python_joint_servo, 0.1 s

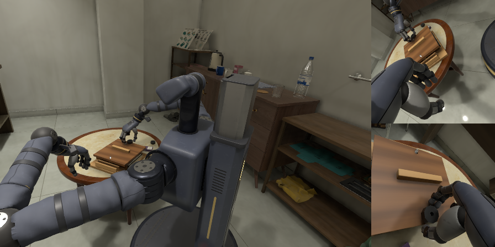R joints 102 59 -113 96 117 -45 -37, 547 -246 548, -1 0 -100, 49 87 -1, 42, tips 15 18 124, 24 76 125, 6 75 125, -10 40 66, -21 39 60. L joints 85 64 -73 116 113 -71 -34, 432 183 647, 0 0 -100, -10 99 0, 36, tips 15 -21 124, 21 -72 126, 4 -72 126, -12 -73 122, -28 -75 109. Torso joints 283. Base. Camera -225 621 1199, 38 -83 -41, -89 -45 9
right.servo_j([1.780, 1.038, -1.977, 1.677, 2.038, -0.786, -0.651])
right.gripper.move(0.042)
right.move_thumb(0.015, 0.018, 0.124)
right.move_index(0.024, 0.076, 0.125)
right.move_middle(0.006, 0.075, 0.125)
right.move_ring(-0.010, 0.040, 0.066)
right.move_little(-0.021, 0.039, 0.060)
left.servo_j([1.482, 1.117, -1.272, 2.016, 1.978, -1.239, -0.592])
left.gripper.move(0.036)
left.move_thumb(0.015, -0.021, 0.124)
left.move_index(0.021, -0.072, 0.126)
left.move_middle(0.004, -0.072, 0.126)
left.move_ring(-0.012, -0.073, 0.122)
left.move_little(-0.028, -0.075, 0.109)
torso.move(0.283)
base.move(0.000, 0.000, 0.000)

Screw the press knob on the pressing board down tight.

right.servo_j([1.662, 0.953, -1.832, 1.479, 2.239, -1.062, -1.150])
right.move_middle(0.007, 0.075, 0.125)
left.servo_j([1.482, 1.117, -1.272, 2.015, 1.979, -1.240, -0.593])
left.move_index(0.021, -0.073, 0.126)
left.move_ring(-0.012, -0.072, 0.122)
